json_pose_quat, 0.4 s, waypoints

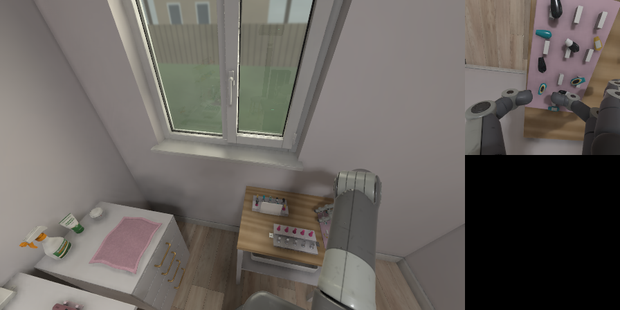R 690 -226 39, 0 2 -100, -24 97 2, 31, tips 0 -30 159, 30 122 160, 0 25 160, -30 123 159. Base. Camera 21 187 890, 74 28 -62, 35 -94 0
{"arm": {"position": [0.690, -0.226, 0.039], "rotation": [0.001, 0.121, -0.993, -0.011], "gripper": 0.031, "thumb": [0.000, -0.030, 0.159], "index": [0.030, 0.122, 0.160], "middle": [0.000, 0.025, 0.160], "ring": [-0.030, 0.123, 0.159]}, "base": [0.000, 0.000, 0.000]}

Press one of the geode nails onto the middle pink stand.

{"arm": {"position": [0.689, -0.225, 0.031], "gripper": 0.024, "thumb": [0.000, -0.023, 0.157], "index": [0.030, 0.125, 0.157], "middle": [0.000, 0.020, 0.160], "ring": [-0.030, 0.126, 0.157]}}
